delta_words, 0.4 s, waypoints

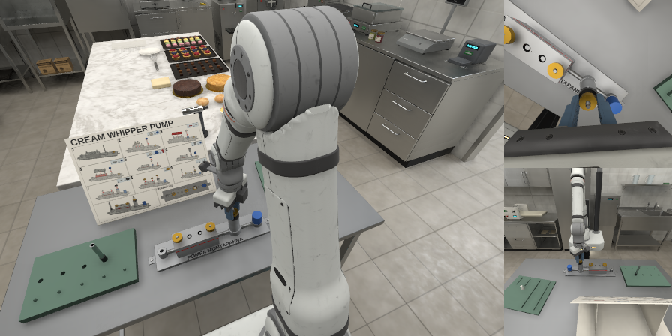R -57 599 447, 0 100 0, 44 0 90, 29. Base. Camera 715, 0 68 73, 100 0 0

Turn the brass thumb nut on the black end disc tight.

R right 1 up 1 near 1 cw 25 open 15
